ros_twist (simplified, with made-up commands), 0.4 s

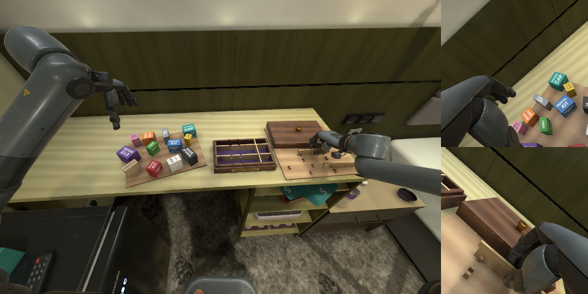R 610 -397 44, 21 5 -98, 95 20 22, 13, tips 16 32 124, 25 62 124, 6 62 125, -13 40 67. L 546 305 267, 0 0 -100, -100 0 0, 96, tips 17 13 122, 29 -106 123, 6 -107 125, -18 -107 121. Base. Camera 130 1 560, 69 1 -73, 2 -100 0

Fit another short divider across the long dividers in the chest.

right_twist: {linear: {x: 0.000, y: 0.001, z: -0.004}, angular: {x: -0.01, y: 0.00, z: 0.00}}
right_gripper: {position: 0.014}
right_thumb: {thumb_x: 0.000, thumb_y: 0.000, thumb_z: 0.000}
right_index: {index_x: 0.000, index_y: 0.000, index_z: 0.000}
right_middle: {middle_x: 0.000, middle_y: 0.000, middle_z: 0.000}
right_ring: {ring_x: 0.000, ring_y: 0.000, ring_z: 0.000}
left_twist: {linear: {x: 0.000, y: 0.000, z: 0.000}, angular: {x: 0.00, y: 0.00, z: 0.00}}
left_gripper: {position: 0.096}
left_thumb: {thumb_x: 0.000, thumb_y: 0.000, thumb_z: 0.000}
left_index: {index_x: 0.000, index_y: 0.000, index_z: 0.000}
left_middle: {middle_x: 0.000, middle_y: 0.000, middle_z: 0.000}
left_ring: {ring_x: 0.000, ring_y: 0.000, ring_z: 0.000}
cmd_vel: {linear: {x: 0.000, y: 0.000}, angular: {z: 0.000}}
